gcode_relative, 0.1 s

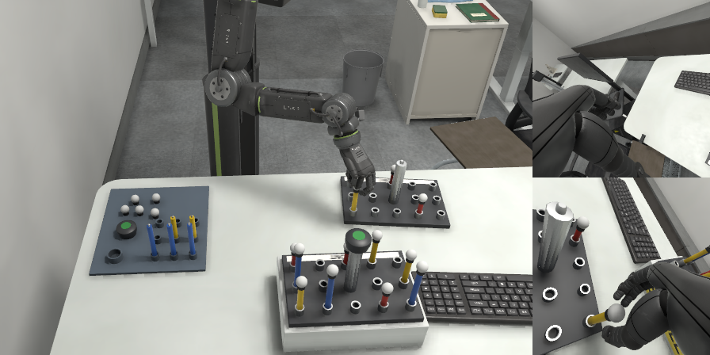R 433 -321 107, -10 6 -99, 90 -41 -12, 33, tips 12 17 104, 20 62 105, 5 62 105, -8 34 55, -18 33 50. L 565 -67 613, 0 0 -100, -100 0 0, 81, tips 13 10 103, 18 -89 104, 3 -90 105, -11 -90 102, -24 -88 86. Base. Camera 677 -1301 957, -35 68 -64, 89 46 1

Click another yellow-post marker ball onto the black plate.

T1 G91 G1 X-1.9 Y-1.1 Z9.6 A0.0 B0.0 C-0.2 S32.6
